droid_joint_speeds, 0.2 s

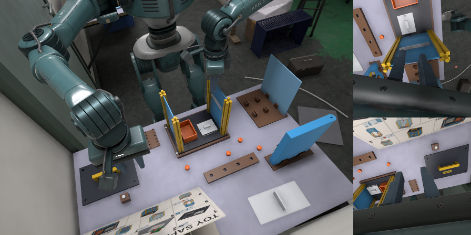R joints 93 32 -86 56 -91 96 27, 605 -275 304, 0 0 -100, -6 -100 0, 32. L joints 103 22 -105 105 98 -77 -35, 410 39 257, 2 0 -100, -90 43 -2, 24. Torso joints 472. Base. Camera 843 -202 768, -57 13 -81, 35 93 -10

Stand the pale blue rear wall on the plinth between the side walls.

[0.00, 0.00, 0.00, 0.00, 0.00, 0.00, 0.00, 0.71, 0.08, 0.60, -0.10, 0.36, -0.07, 0.00, 1.06, 0.79, 0.000, 0.000, 0.000, 0.00]
